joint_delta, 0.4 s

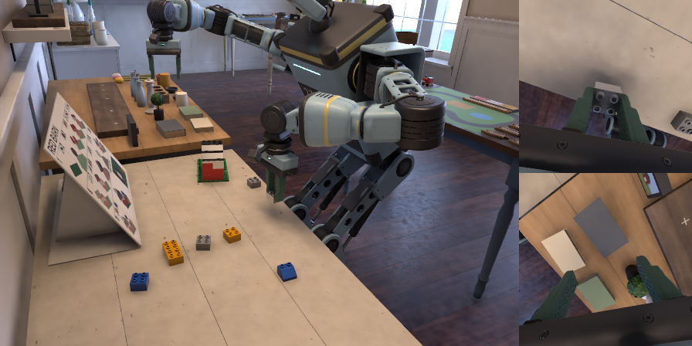R joints 144 47 -99 86 104 -97 -32, 565 -306 244, 1 0 -100, 95 -32 0, 77. L joints 120 67 -96 122 -95 83 65, 433 312 60, 0 -1 -100, 17 -99 1, 30. Torso joints 324. Base. Camera 857 1115 561, -38 -81 -44, -91 41 3

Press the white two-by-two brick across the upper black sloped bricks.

R501500501499500499500500 L547346516457551537524470 T499 B500500500
